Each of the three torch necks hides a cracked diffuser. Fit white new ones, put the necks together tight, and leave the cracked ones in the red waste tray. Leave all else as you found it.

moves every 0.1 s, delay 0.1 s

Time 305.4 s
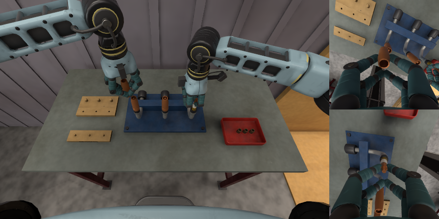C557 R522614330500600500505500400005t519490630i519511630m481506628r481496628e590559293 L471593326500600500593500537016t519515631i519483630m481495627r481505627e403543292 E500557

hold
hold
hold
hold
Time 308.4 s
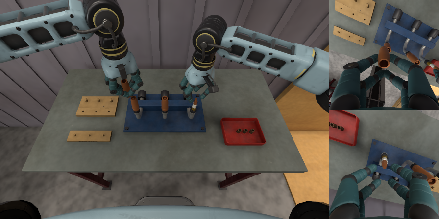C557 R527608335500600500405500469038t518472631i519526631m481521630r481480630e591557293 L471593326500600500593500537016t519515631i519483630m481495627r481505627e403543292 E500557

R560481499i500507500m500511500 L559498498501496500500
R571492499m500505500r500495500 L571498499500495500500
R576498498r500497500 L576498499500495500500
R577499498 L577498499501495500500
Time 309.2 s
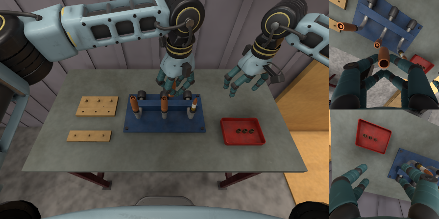C557 R566600335499600500405499469069t518458631i519543631m481542631r481457631e612554274 L510593326499600499589501546016t518515631i519483630m481495627r481505627e438542303 E500557

R547499498 L549512498i501545465
R529499498 L530518498i501545465
L514519499i501545465
L504514499i501545465
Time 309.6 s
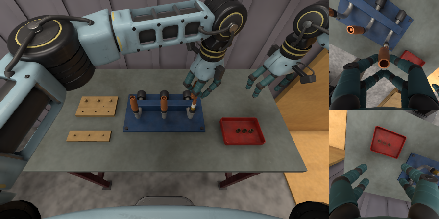C557 R582600334499600500405499469069t518458631i519543631m481542631r481457631e617553266 L528596326499600499587501550016t518515631i519483630m481495627r481505627e455543301 E500557

Li501545465
L499502499
hold
hold
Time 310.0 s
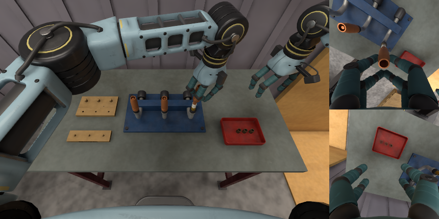C557 R584600334500600500405500469069t518458631i519543631m481542631r481457631e618553265 L530599326500600500587500550016t518515631i519483630m481495627r481505627e457545301 E500557

hold
hold
hold
R498499499 L497499499
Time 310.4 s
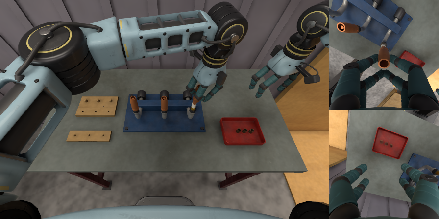C557 R584600334500600500405500469069t518458631i519543631m481542631r481457631e618553266 L530600326500600500587500550016t518515631i519483630m481495627r481505627e457545301 E500557

R497499499 L497499499
L497499499
hold
hold
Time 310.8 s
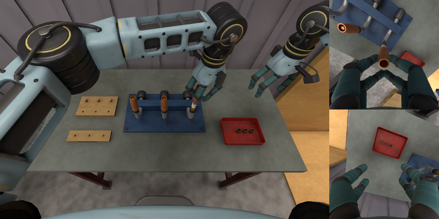C557 R584600334500600500405500469069t518458631i519543631m481542631r481457631e617553266 L529600326500600500587500550016t518515631i519483630m481495627r481505627e456545301 E500557

hold
L498502498501500500500
L498505498502500500500
L498510499
L498512499
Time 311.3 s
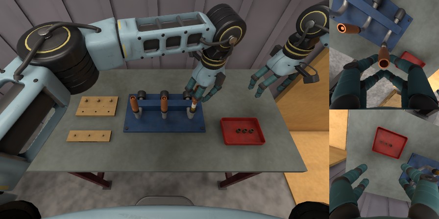C557 R584600334500600500405500469069t518458631i519543631m481542631r481457631e617553266 L529601326500600501587500550016t518515631i519483630m481495627r481505627e456545301 E500557

L498513499501501500500
R499499499 L498511498501504500500
L497508498500510500500
L497505497500516500500
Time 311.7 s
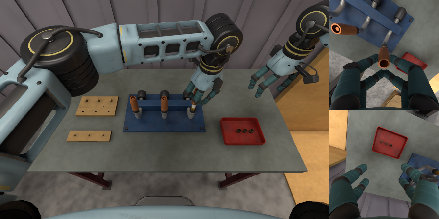C557 R584600334500600500405500469069t518458631i519543631m481542631r481457631e617553266 L529605326500600502588499548016t518515631i519483630m481495627r481505627e456547301 E500557

L496504497500520500500
L496503497500521499500
L496504498500520499500
L496505498500518500500
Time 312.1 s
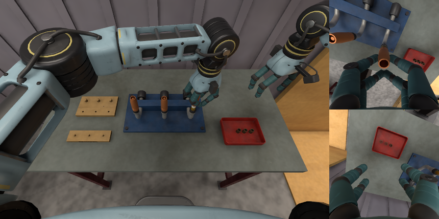C557 R584600334500600500405500469069t518458631i519543631m481542631r481457631e617553266 L528606326500600502596499529016t518515631i519483630m481495627r481505627e454548302 E500557

L496508498500514500500
L497511498500510500500
L498513499
L498513499501500500500
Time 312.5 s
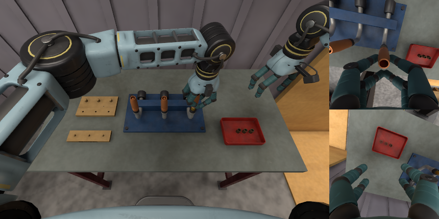C557 R584600334500600500405500469069t518458631i519543631m481542631r481457631e617553266 L527609326501600502599499514016t518515631i519483630m481495627r481505627e453549302 E500557

L499512500501494500500
L500510499501489500500
L501509499500483500500
L502509499500479500500
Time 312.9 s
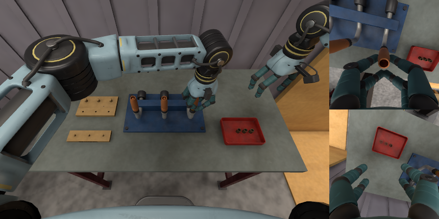C557 R584600335500600500405500469069t518458631i519543631m481542631r481457631e617553266 L527613326501600502598499520016t518515631i519483630m481495627r481505627e454551302 E500557

L502509500500477500500
L502509501500477500500
L502508501499480500500
L501508501499484500500
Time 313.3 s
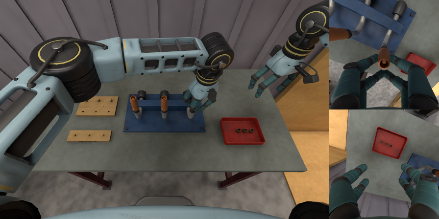C557 R584600335500600500405500469069t518458631i519543631m481542631r481457631e617553267 L529614327500600503591499542016t518515631i519484630m481495627r481505627e455552302 E500557

L500506500499489500500
hold
hold
hold
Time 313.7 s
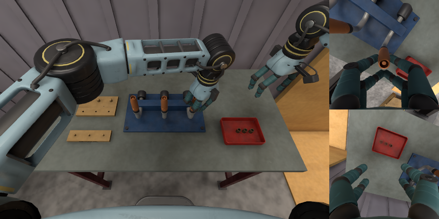C557 R584600335500600500405500469069t518458631i519543631m481542631r481457631e617553267 L529615327499600503585499552016t518515631i519484630m481495627r481505627e457552302 E500557

Lt502470484i499544465
Li499544465
Li499544465
L498501499499502499500i499544465
L497498499499505499500t500470483i498544465
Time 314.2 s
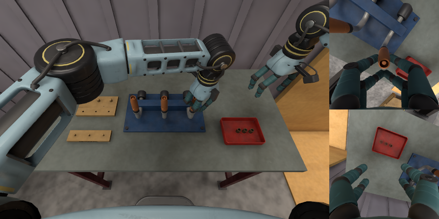C557 R584600335500600500405500469069t518458631i519543631m481542631r481457631e617553267 L529615327499600503585499552016t519516631i519484630m481495627r481505627e457552302 E500557

L497497499499506499500i498544465
L497496499i499544465
L498496499500502500500i499544465
Li499544465
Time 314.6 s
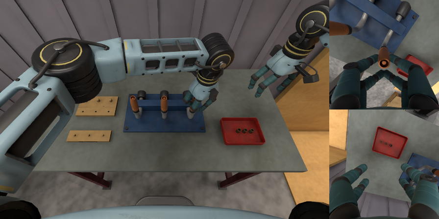C557 R584600335500600500405500469069t518458631i519543631m481542631r481457631e617553266 L529615326500600502588499548016t519516631i519484630m481495627r481505627e456552301 E500557

L498497499i499544465
Li499544465
Li499544465
Li499544465
Lt500476488i499537476m500525482r500475482
L498498499t500492497i499514494m500509495r500491495
L498499499t500501500i500499500m500499500r500501500
Lt500503500i500497500m500497500r500503500
L499499499t500504500i500495500m500495500r500505500
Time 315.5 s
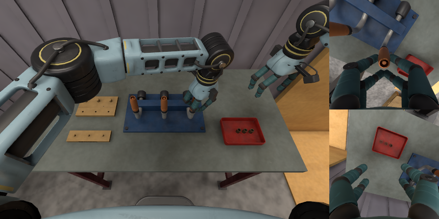C557 R584600334500600500405500469069t518458631i519543631m481542631r481457631e617553266 L529615326500600502588499547018t519517631i519483630m481494627r481506627e455552301 E500557

L499492499t500517500i500482500m500479503r500521503
L499482499t500527499i500474500m500468504r500532504
L498467498t500521500i500480500m500470503r500530503
L495454496t500511500m500480501r500520501
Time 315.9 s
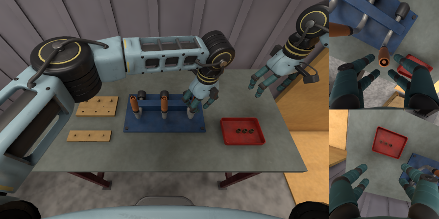C557 R584600335500600500405500469069t518458631i519543631m481542631r481457631e617553266 L529613326500600502588499547048t519533631i519469631m481478630r481522630e456551301 E500557

L486449491t500502500i500496500m500490500r500510500
L475450484499501500500r500505500
L463457478
L455464473
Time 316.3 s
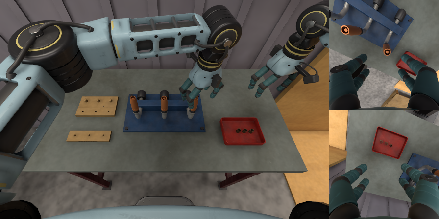C557 R584600334500600500405500469069t518458631i519543631m481542631r481457631e617553266 L526598325500600503588498547070t519543631i519457631m481458631r481541631e451544302 E500557

L451469470498500501500m500499500
L451473470
L458477474
L468483480498500501500
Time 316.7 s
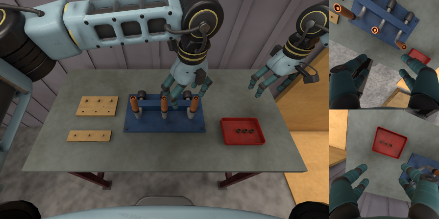C557 R584600335500600500405500469069t518458631i519543631m481542631r481457631e618553266 L512587316501600502588498547070t519543631i519457631m481458631r481543631e436539303 E500557

L480490487
hold
hold
hold
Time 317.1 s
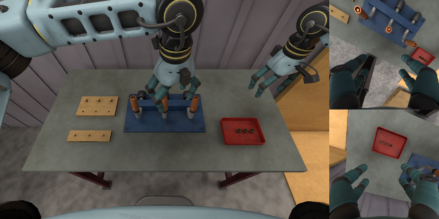C557 R584600335500600500405500469069t518458631i519543631m481542631r481457631e618553266 L504583312500600501588499547070t519543631i519457631m481457631r481543631e429537302 E500557

hold
hold
hold
hold
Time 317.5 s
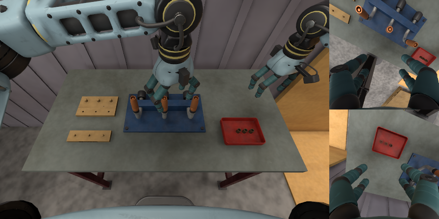C557 R584600335500600500405500469069t518458631i519543631m481542631r481457631e618553266 L504583312500600500588500547070t519543631i519457631m481457631r481543631e428537301 E500557

hold
hold
hold
hold
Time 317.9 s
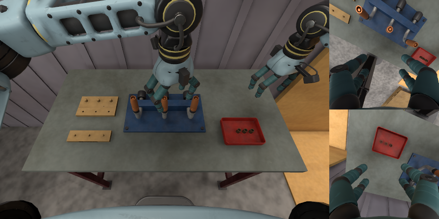C557 R584600335500600500405500469069t518458631i519543631m481542631r481457631e618553266 L504583312500600500588500547070t519543631i519457631m481457631r481543631e428537302 E500557

done
